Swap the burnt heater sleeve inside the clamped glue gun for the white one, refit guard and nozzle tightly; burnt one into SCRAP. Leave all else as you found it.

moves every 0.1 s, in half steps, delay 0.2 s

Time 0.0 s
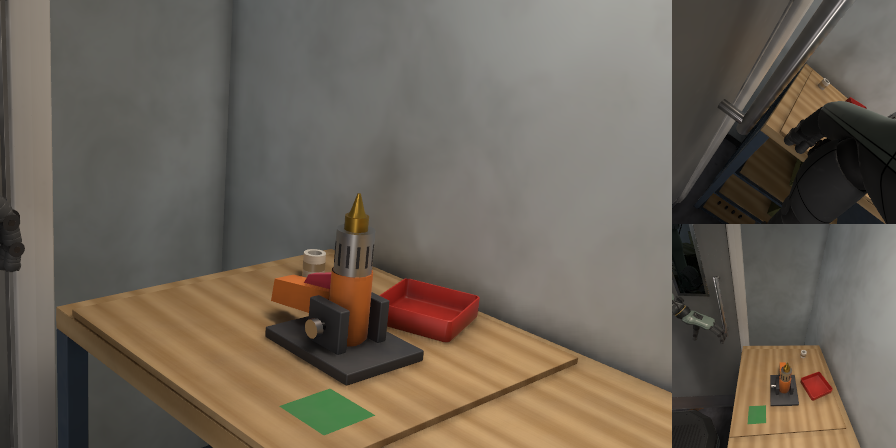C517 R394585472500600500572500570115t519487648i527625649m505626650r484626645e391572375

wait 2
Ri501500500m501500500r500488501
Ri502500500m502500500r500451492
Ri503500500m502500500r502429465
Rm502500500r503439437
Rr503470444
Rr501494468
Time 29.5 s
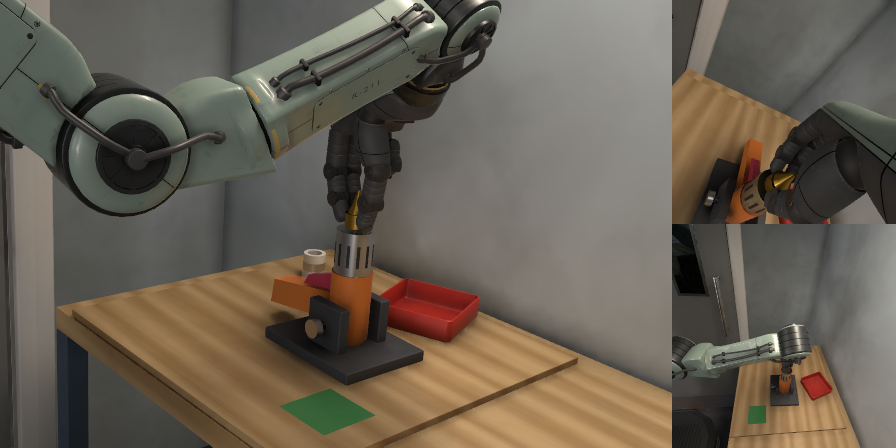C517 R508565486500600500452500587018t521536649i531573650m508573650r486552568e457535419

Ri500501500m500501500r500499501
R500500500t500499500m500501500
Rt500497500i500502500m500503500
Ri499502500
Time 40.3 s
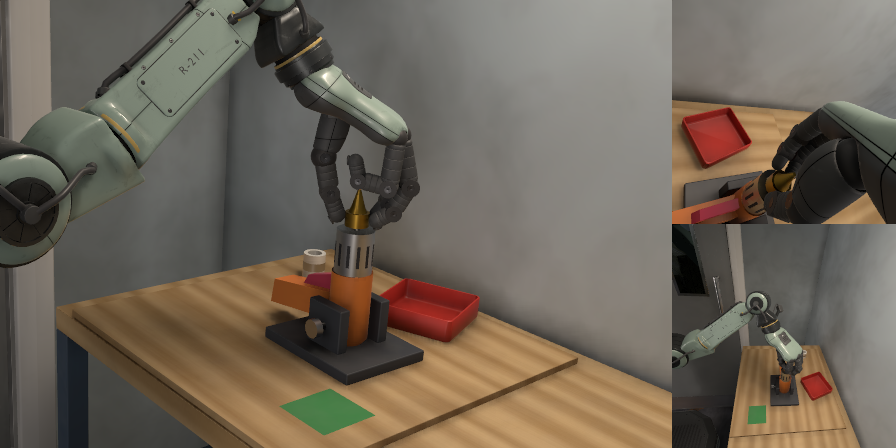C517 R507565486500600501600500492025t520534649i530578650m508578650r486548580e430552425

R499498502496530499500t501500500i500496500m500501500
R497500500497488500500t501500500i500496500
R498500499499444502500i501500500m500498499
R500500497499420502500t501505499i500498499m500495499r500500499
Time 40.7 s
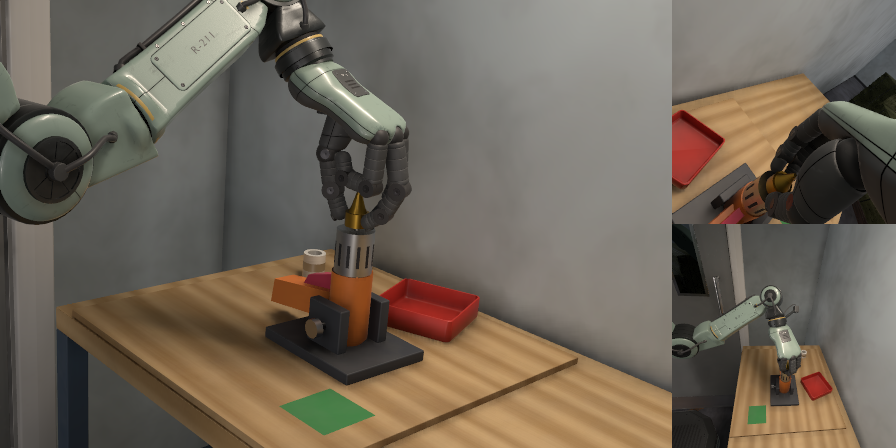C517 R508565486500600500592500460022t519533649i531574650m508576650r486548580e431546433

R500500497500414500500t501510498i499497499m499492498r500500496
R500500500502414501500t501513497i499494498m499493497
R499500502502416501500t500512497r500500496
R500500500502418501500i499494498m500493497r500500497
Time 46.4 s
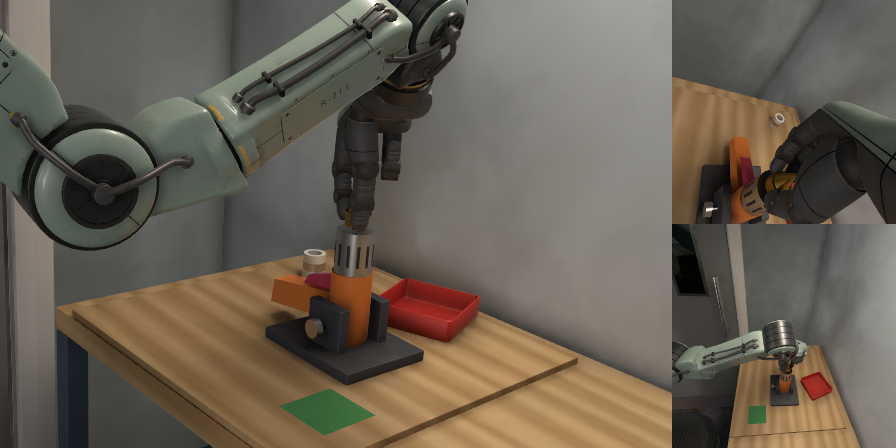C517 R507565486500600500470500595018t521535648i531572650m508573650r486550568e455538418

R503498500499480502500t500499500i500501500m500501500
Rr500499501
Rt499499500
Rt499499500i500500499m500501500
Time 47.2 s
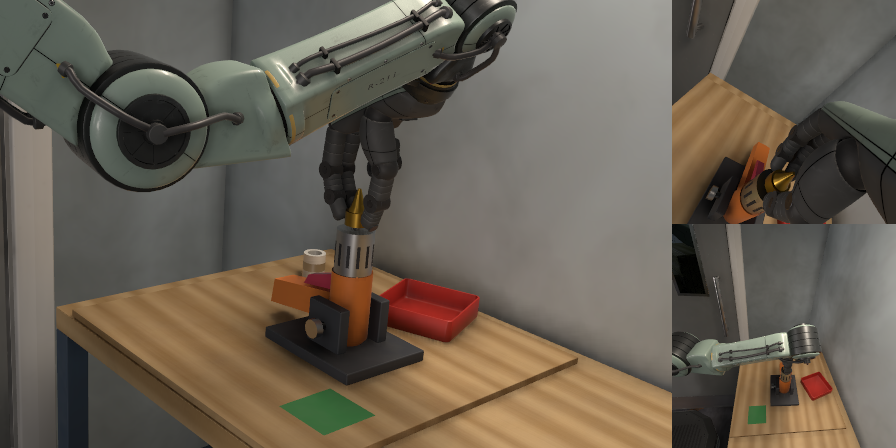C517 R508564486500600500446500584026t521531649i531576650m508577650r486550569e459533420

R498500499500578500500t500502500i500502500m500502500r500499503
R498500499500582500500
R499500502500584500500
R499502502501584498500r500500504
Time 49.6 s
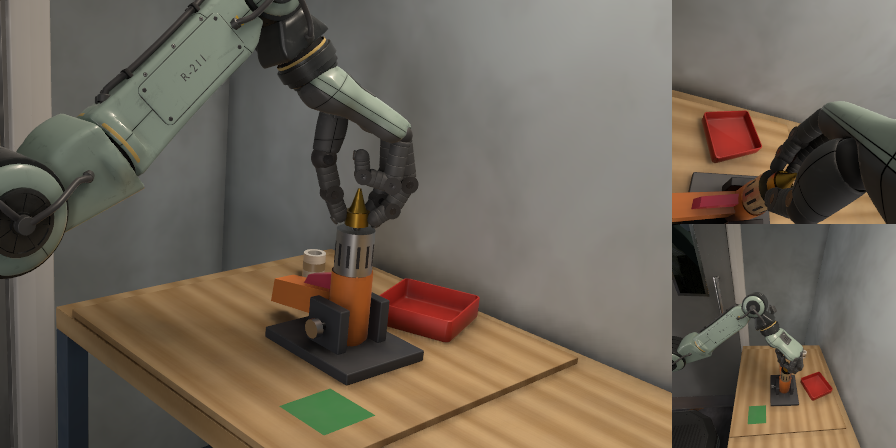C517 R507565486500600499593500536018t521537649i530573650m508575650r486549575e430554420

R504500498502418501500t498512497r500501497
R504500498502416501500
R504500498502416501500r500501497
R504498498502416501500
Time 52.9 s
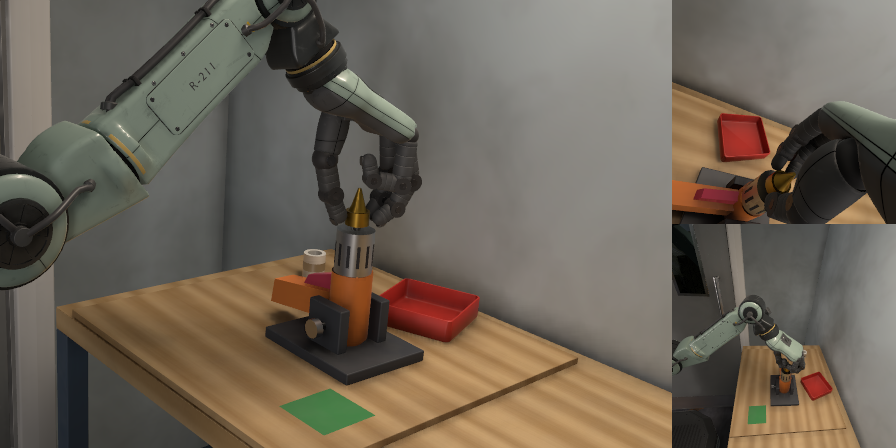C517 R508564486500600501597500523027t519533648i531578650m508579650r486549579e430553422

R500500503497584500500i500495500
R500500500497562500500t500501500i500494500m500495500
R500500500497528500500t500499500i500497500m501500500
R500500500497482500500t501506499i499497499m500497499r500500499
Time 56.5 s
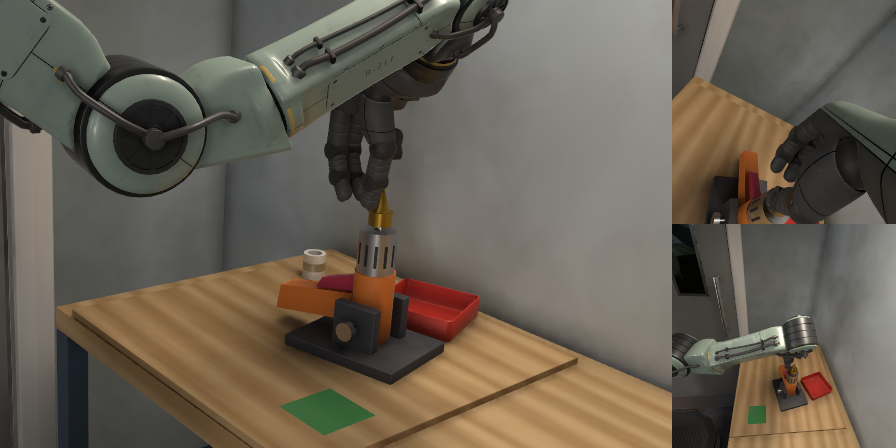C517 R508558486500600500454500589020t519537649i531576650m508576649r486548580e459533420

R529482508500516500500
R537490509500508500500
R525496506
hold
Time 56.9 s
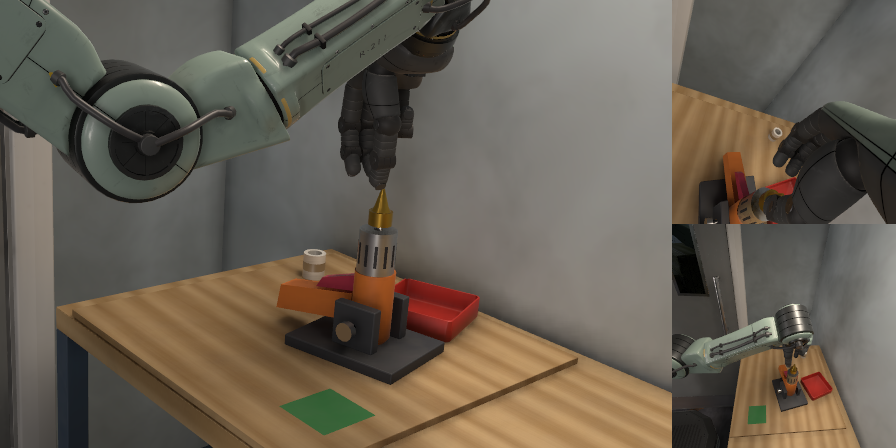C517 R512552487500600500472500596034t519530648i531583650m508583649r486548580e460531420

hold
hold
hold
R502500501
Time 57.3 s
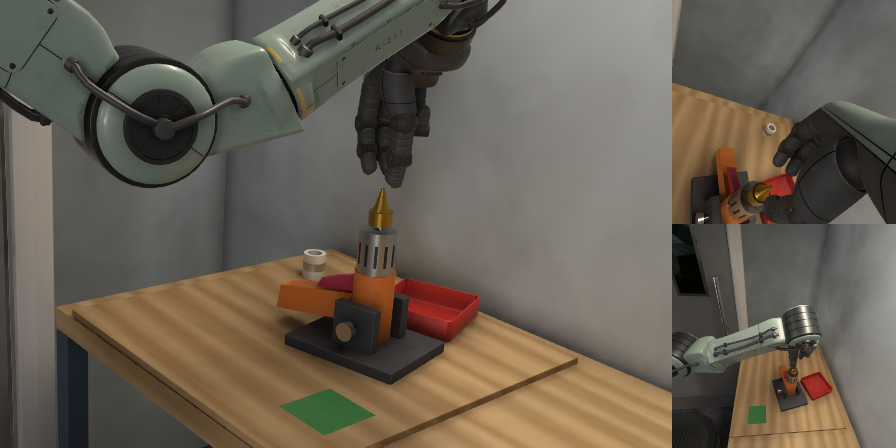C517 R514552488500600500473500596034t519530648i531583650m508583649r486548580e461531420

R502510501
R502524501
R499536502
R500542500
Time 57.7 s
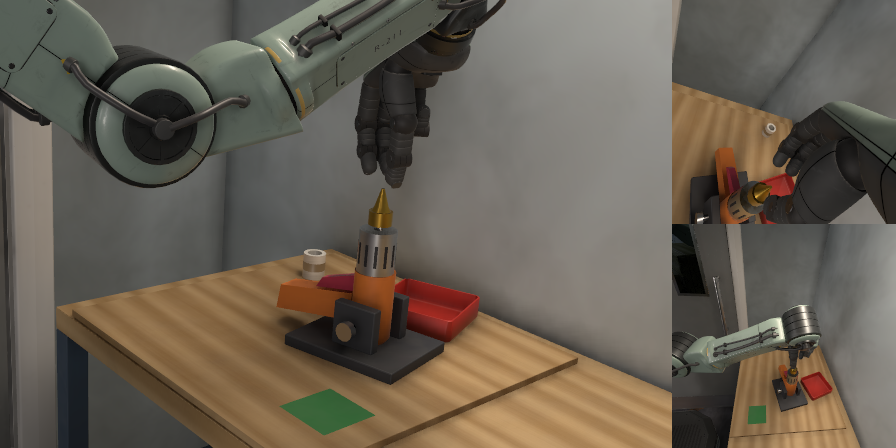C517 R515553488500600500473500596034t519530648i531583650m508583649r486548580e460532420

R500542500t500504500i500498500m500497500
R500538500t500505500i500496500m500496500
R500526500t500505500m500496500
Rt500504500i500496500m500496500
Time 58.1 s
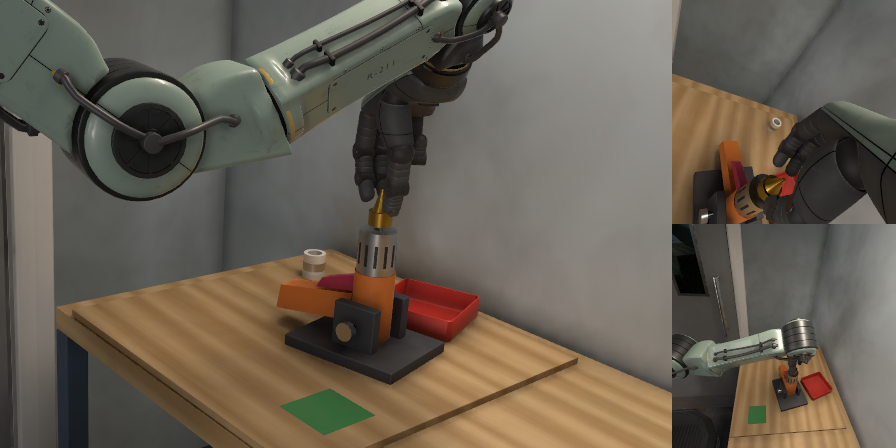C517 R515562488500600500473500596032t519531648i531582650m508582649r486548580e458534419

Rt500499500i500496500m500496500
Ri500496500m500496500
Ri500496500m500496500
Ri500496500m500496500
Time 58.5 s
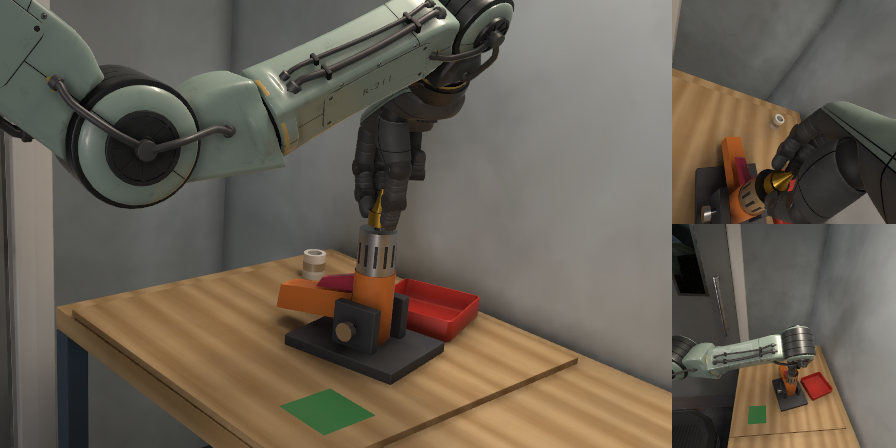C517 R515564488500600500473500596025t519534649i531578650m508577650r486548580e458535418

Ri500499500m500496500
Ri500501500m500495500
Rt501503500i500499500m500499500
Rt501509498i499495499m499497498r500500498
Rt501514497i499493498m499495497r500500496
R500500500500486500500t501511497
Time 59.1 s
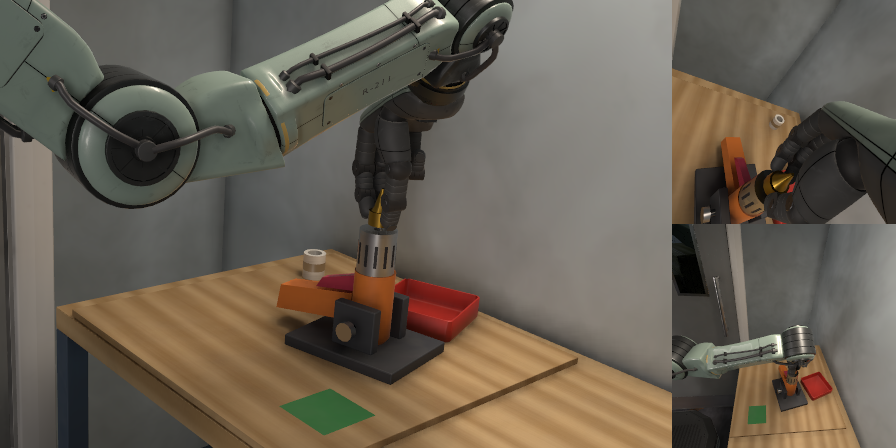C517 R515564488500600500473500596021t519533649i531574650m508572650r486548579e458535418

R500500500500460500500t501511497i499493498r500500496
R500500500500444500500r500500497
R500500500500442500500t499510498r500500497
R498496499499452502500t497511497r500501497
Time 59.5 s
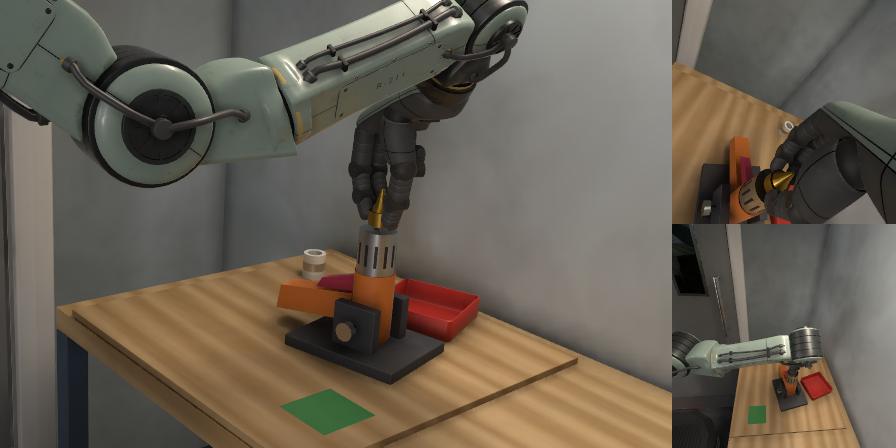C517 R515565488500600500450500586018t522535648i531574650m507570649r486548574e463527421

R498494499499474502500t495513497i499491497r500501497
R497492498t499514496i498489497m501497499r500501497
Rr500501497
Rr500501497
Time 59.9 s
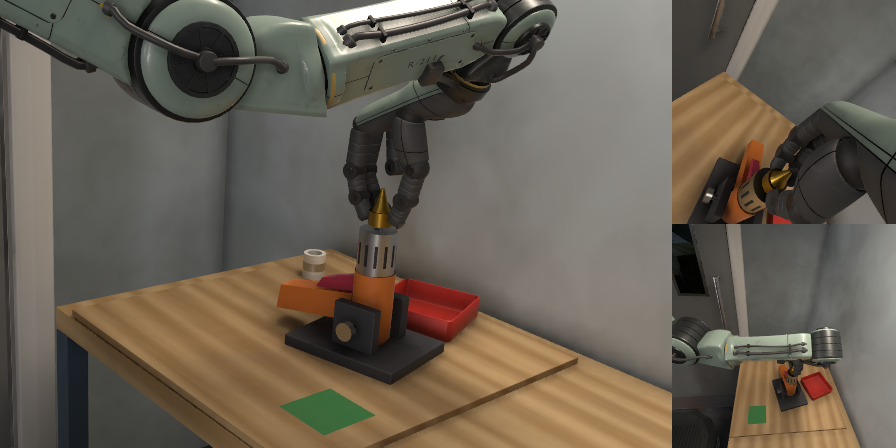C517 R515564489499600500431499573016t519537648i531575650m507569648r486549571e467518425

Rr500501498
Rt501512497r500502498
Rt502513496
hold
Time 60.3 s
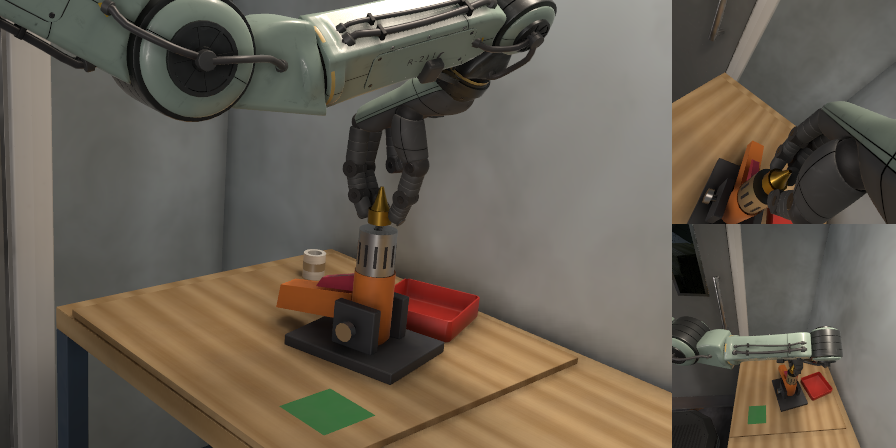C517 R515564488500600500431500573016t517537648i531574650m508569649r486551568e467518425

Rt504513496i498489496
R498498499t504512497
hold
Rt502508498i499493498m500498499
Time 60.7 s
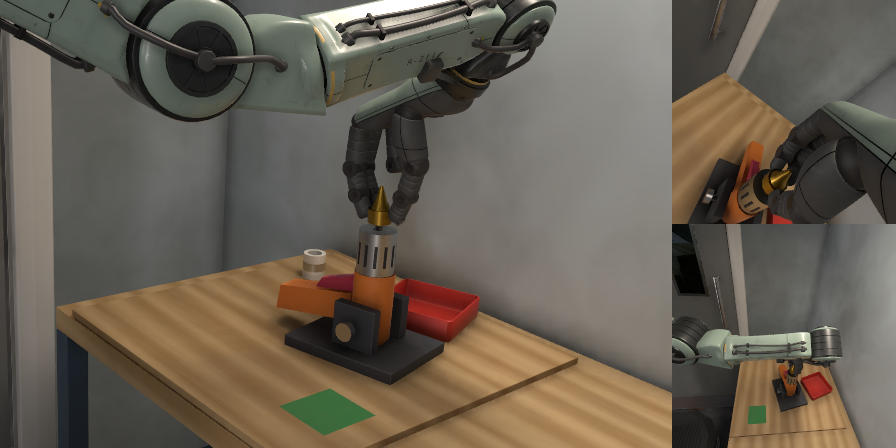C517 R515564488500600500432500573016t517537648i531574650m508569649r486552567e467518425

R500500497t500502500i500499500m500499500
R500502497t499500500i500501500m500501500
R497504498m500501500
R495506497t500500499i500501500m500501500
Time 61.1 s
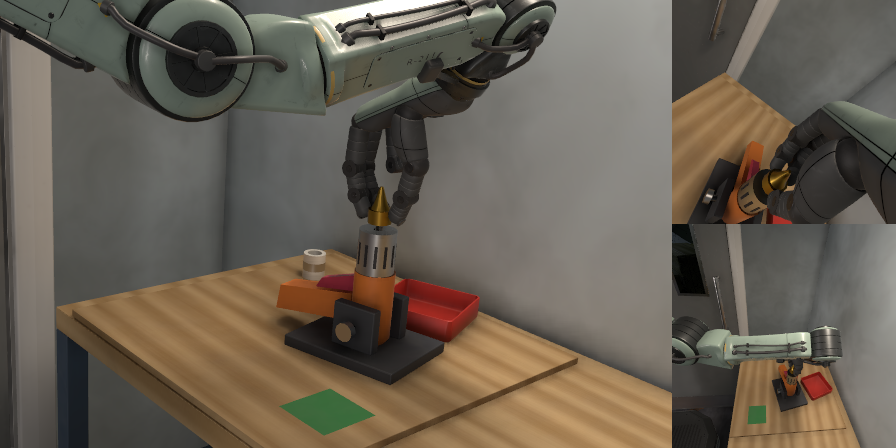C517 R515564488500600500432500573017t517536648i531575650m508569649r486552567e467518425

Rt501499500i500501500m500501500
Rt502497500i500503500m500503500
Rt504499501i499498500m500502501r500498506
Ri499493500r500496513
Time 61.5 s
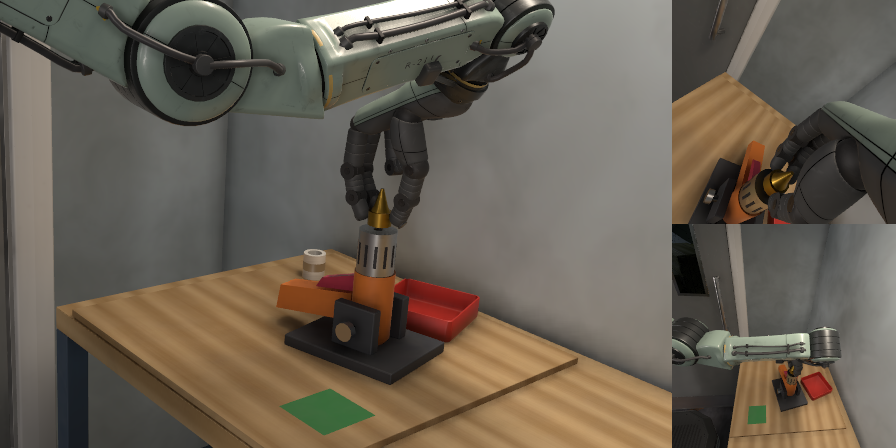C517 R514564488500600500432500573021t516534648i531576650m508572649r486552567e467519425

Ri500493500m500501501
Rt501502500i500498499m500499500
Rt501508499i499496498m500497499r500500501
Rt501514496i498494497m500494497r500500497
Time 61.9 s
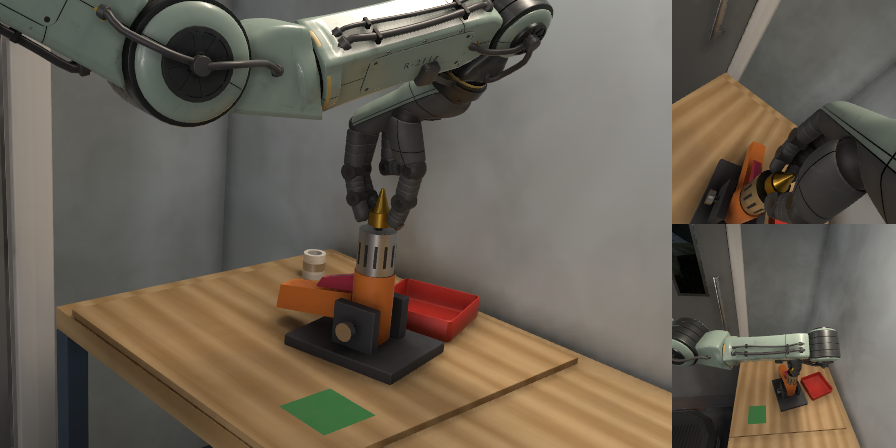C517 R514564488500600500432500573022t519533649i531573651m508574650r486548579e466519425

Rt501514496i499493497m500494497
Rt501512497i499493498m500494498r500500496
Rr500500496
hold
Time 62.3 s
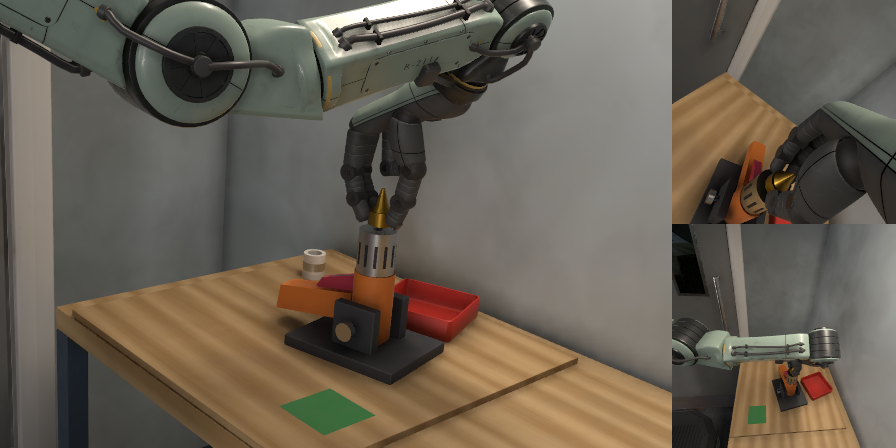C517 R514565488500600500432500573018t519535648i531573650m508572649r486548576e466519425

Rr500500497
Rr500501497
hold
Rr500501497
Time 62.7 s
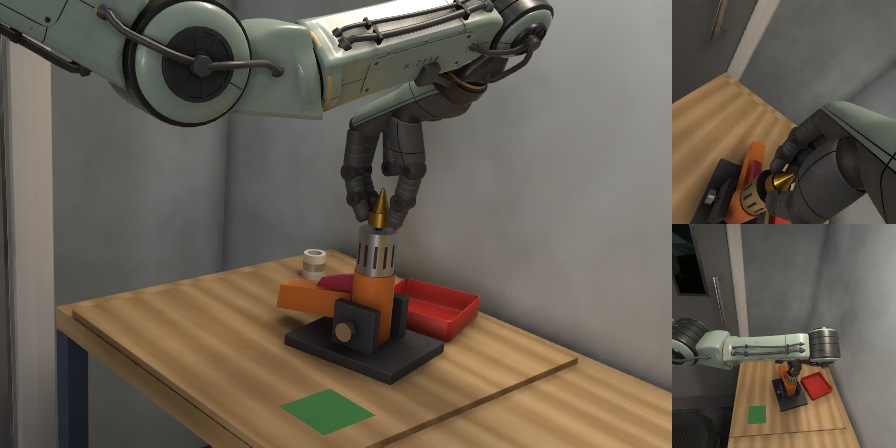C517 R514565488500600500432500573018t519535648i531573650m508572650r486548573e466519425

hold
R500498500r500501498
R497478498
R492452494500504500500r500502498
R481454492500512500500
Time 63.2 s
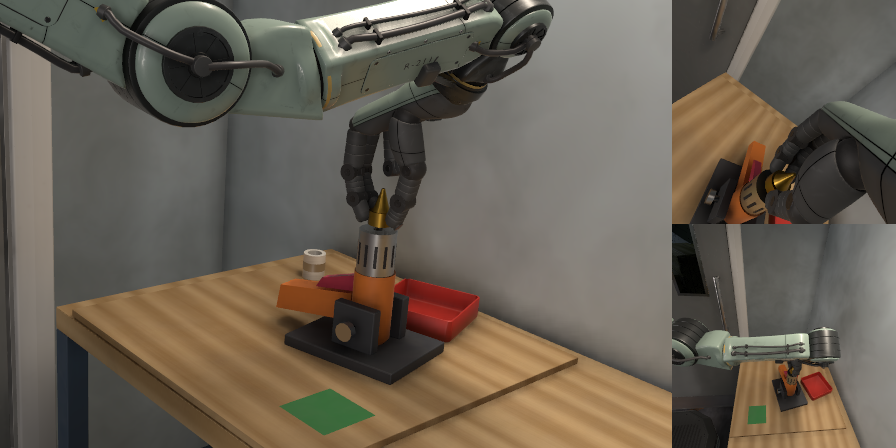C517 R514565488500600500432500573018t519535648i531573650m508572650r486550569e466519425

R470474486500522500500t501513497i499493498
R464490482500528500500t501515496i499492498m499493497
R458498480500530500500t501516496m499492497
R452502478499532502500i498491497
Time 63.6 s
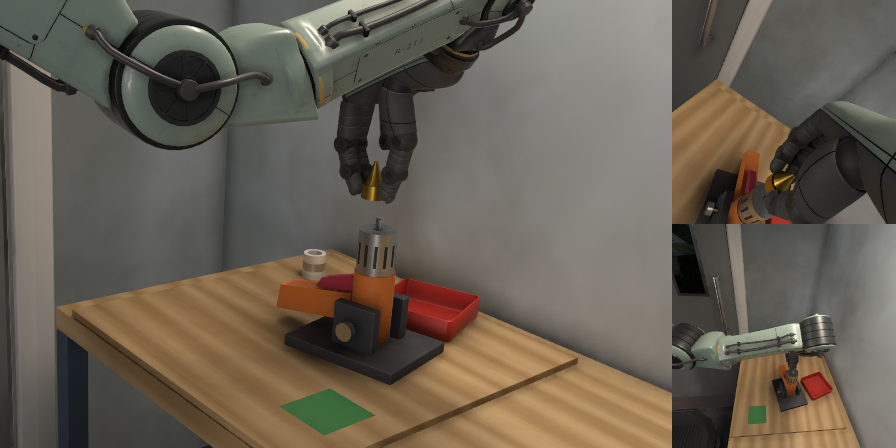C517 R510556486500600500439500579018t519535648i531573650m508572650r486551567e463526423

R447508475499534502500
R441514473500536500500
R438524471500536500500
R436534469499536502500
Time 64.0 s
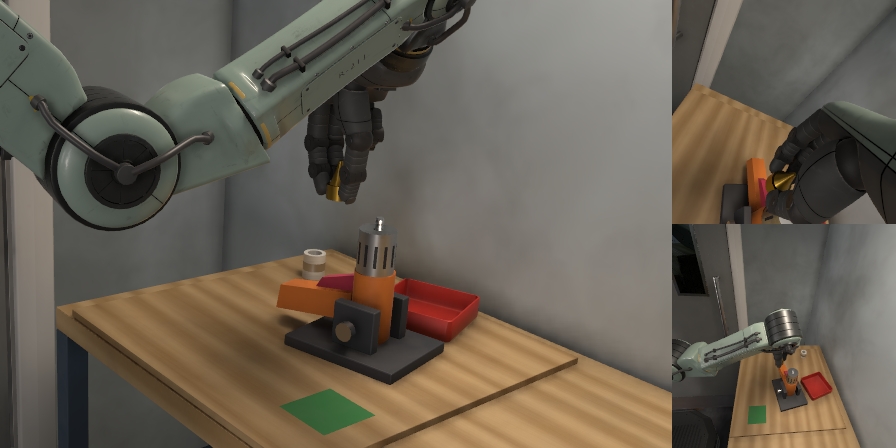C517 R500557481500600500460500592017t519536648i531572650m508572650r486551567e453541416

R445558474499534502500
R455582481499532502500
R470598486500524500500
R483604490500514500500
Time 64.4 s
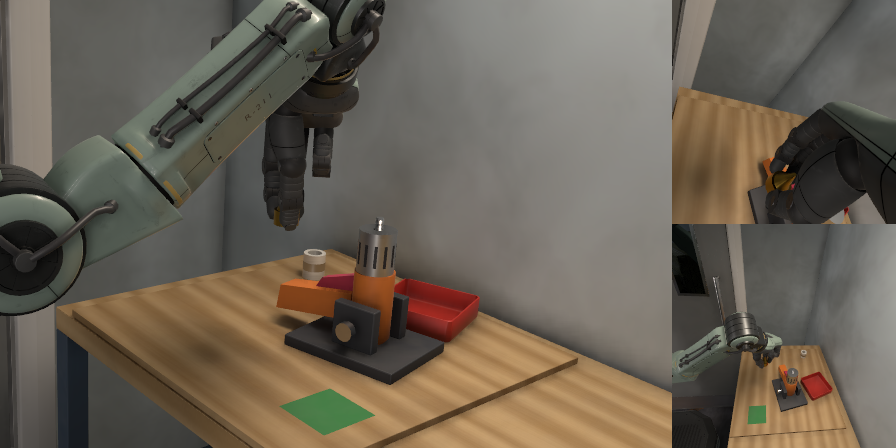C517 R487565475500600500487500599017t519536648i531572650m508572650r486551567e436556407

R491604496500510500500
R497600500500506500500
R500580500
R500556500501500498500
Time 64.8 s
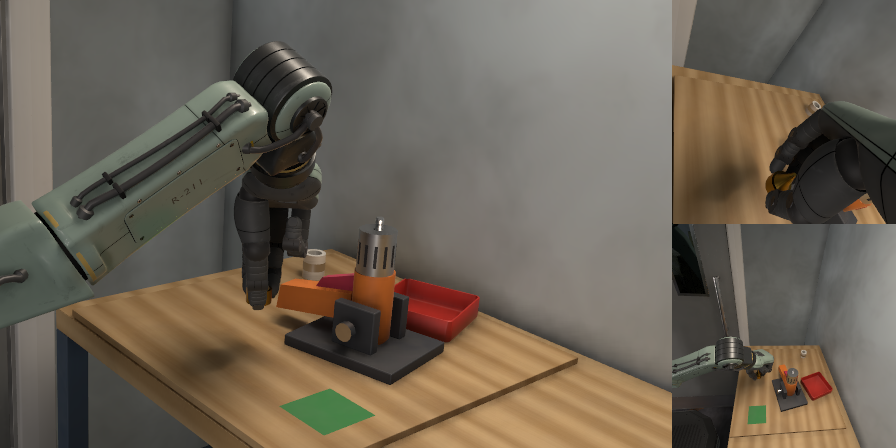C517 R482590472500600500502500600017t519536648i531572650m508572650r486551567e419566398

R500536500
R500526500t501514496i499494498m500494497
R500516500t500506499i500497499m500497499
Rt500499500i500501500m500501500
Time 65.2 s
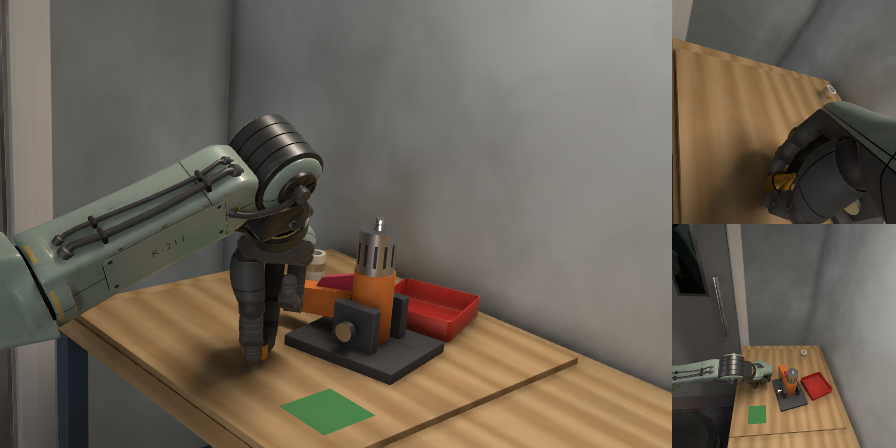C517 R482601472500600500502500600017t519536648i531572650m508572650r486551567e417567396

R500500500
Rt500499500m500501500
Rt500499500i500501500m500501500
Rt500498500i500502500m500502500
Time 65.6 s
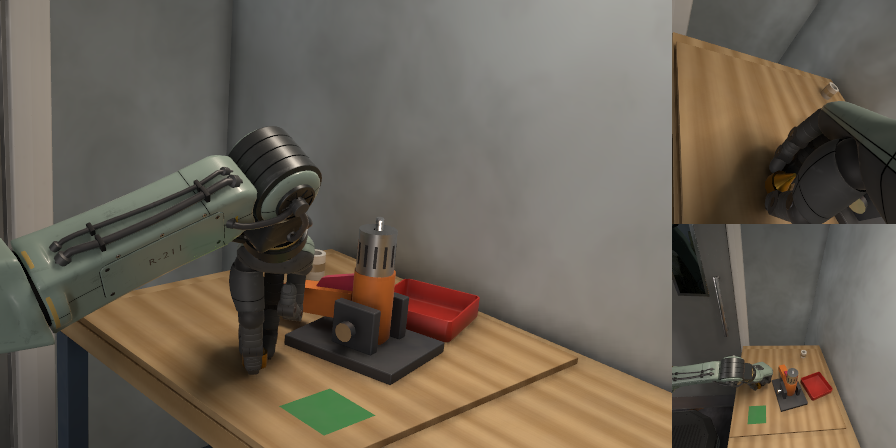C517 R482603472500600500502500600021t519534649i531573650m508573650r486551567e417567396

Rt500494500i500508500m500508500r500499502
Rt501491500i499512500m500511500r500499506
Rt501492500i499509500m500508500r500499507
R500498500i500504500m500503500r500499507
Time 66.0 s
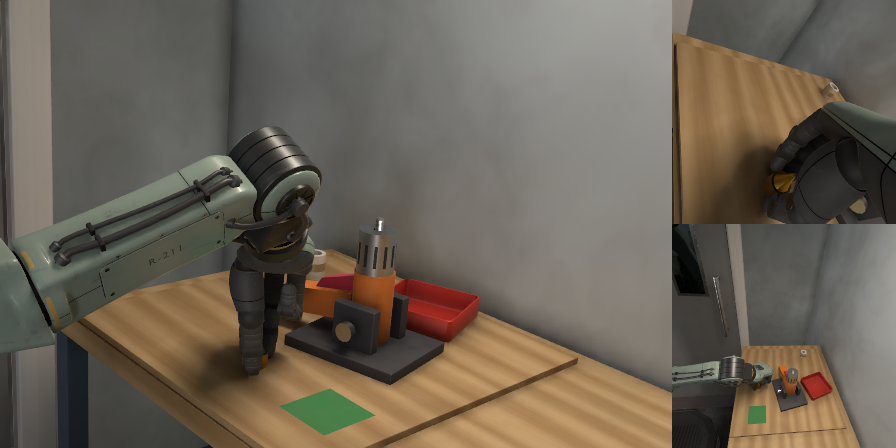C517 R482603472500600500502500600028t519531649i531578650m508578650r486551568e417567396

R500478500t500501500r500499506
R500454500t500503500i500499500r500498505
R500440500t500504500
R500436500t499500500i500502500m501503500
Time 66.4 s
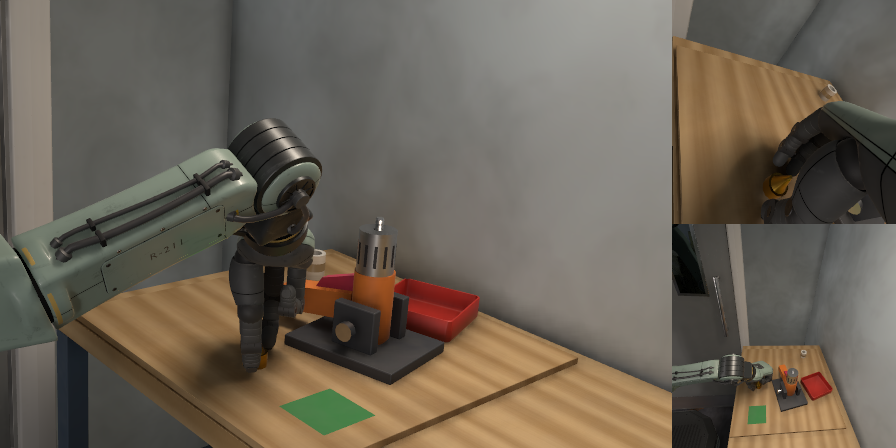C517 R482600472500600500502500600040t520525649i531584650m508584650r487549577e417567396

R502426501499502502500t500495500i500506500m501506500r500500501
R503418502499506502500t500492500i500508500m500508500
R508408503500508500500t500494500m500506500
R511402505500508500500
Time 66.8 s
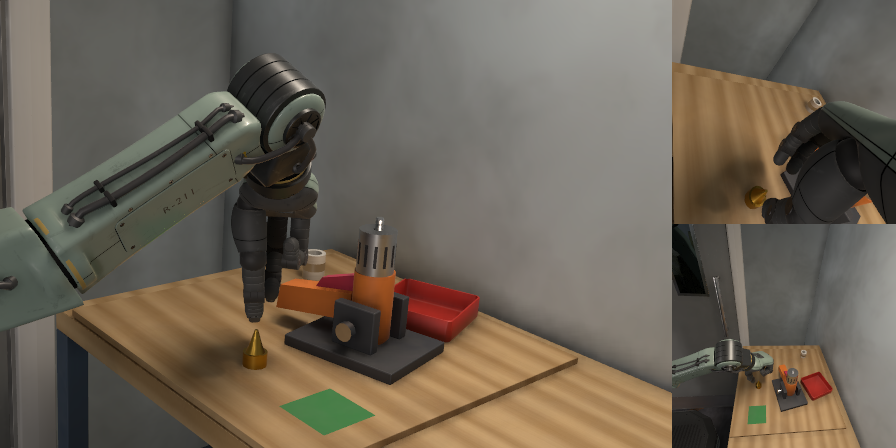C517 R482585472500600500504500600044t519525649i531587650m508588650r487548579e421565399

R522402511499512502500
R536410518499520502500
R556430528500526500500
R573450535500532500500
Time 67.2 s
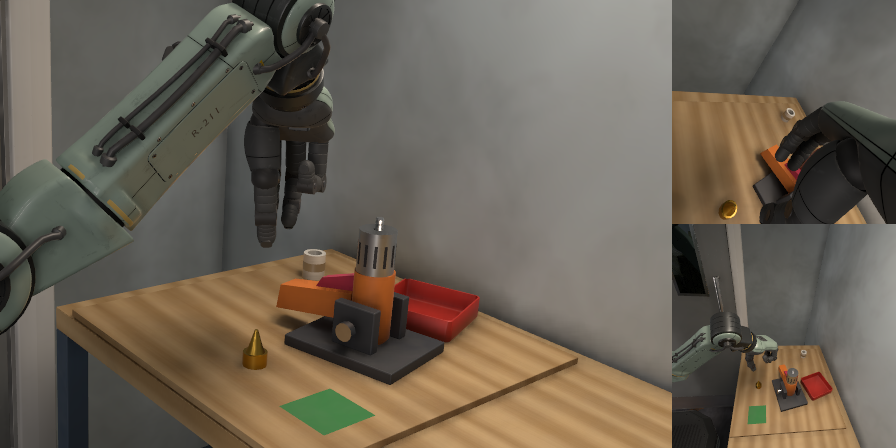C517 R487561475500600500515500599052t519521649i531592650m508592650r487548580e432558407

R578468535500534500500
R575482536500534500500
R570496532501536498500
R564506531500534497500
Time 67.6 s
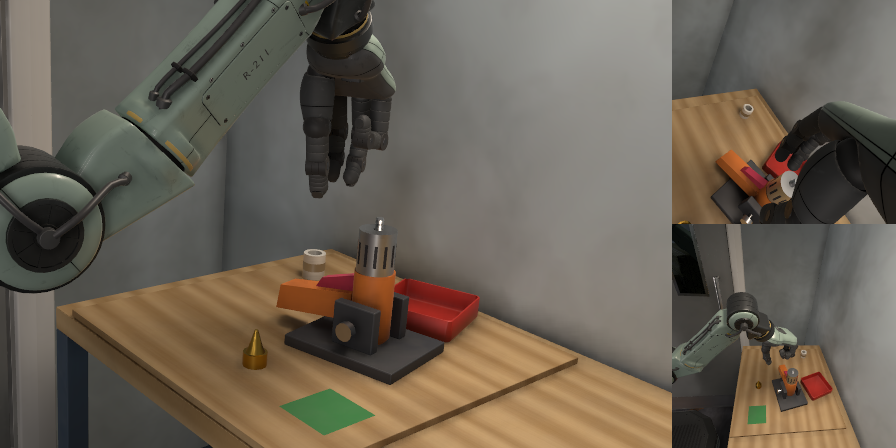C517 R503553482499600500539501592052t519521649i531592650m508592650r487548580e442550415

R545522522500524497500
R525536513502514497500
R510528502
R503510500501502498500
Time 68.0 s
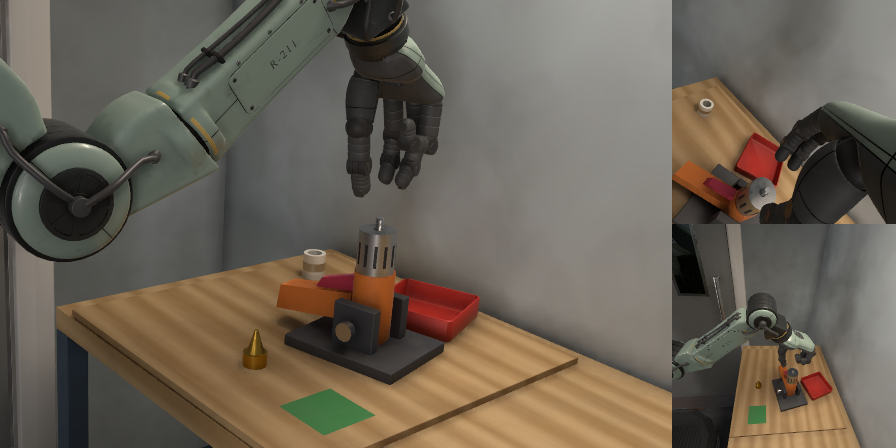C517 R513556487499600499555501584052t519521649i531592650m508592650r487548580e444547418

hold
hold
hold
R500522500
R500540500
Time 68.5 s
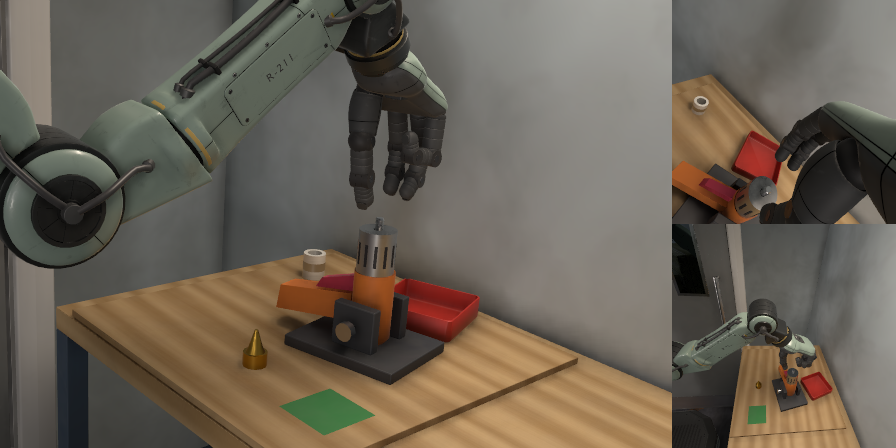C517 R514558488500600500556500583052t519521649i531592650m508592650r487548580e443548417

R500550500
R500548500t500504500i500498500m500498500
R498546499t500507500i500495500m500494500
R498540499i500495500
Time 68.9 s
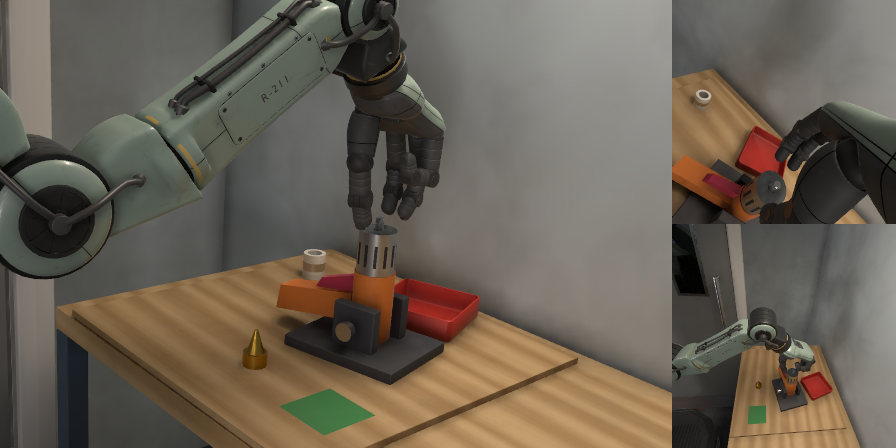C517 R514565488500600500556500583052t519521649i531592650m508592650r487548580e441550416

R500522500t500505500i500495500m500494500
Rt500504500i500495500m500494500
Rt500499500i500495500m500494500
Rt500500499i500499500m500499500
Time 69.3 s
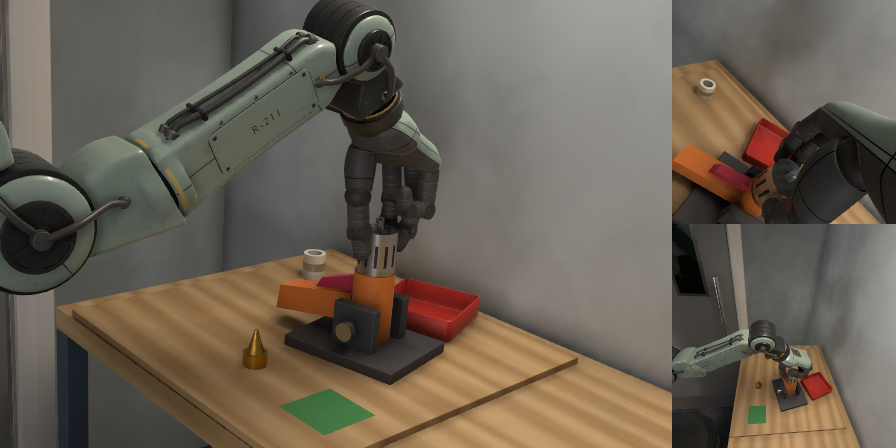C517 R514574488500600500556500583040t519527649i531586650m508586650r487548580e438553414

Rt500507498i500498499m500497498r500500499
Rt501516497i499496499m500496498r500500496
Rt501519496i499493498m500493497
Rt501517497r500500496
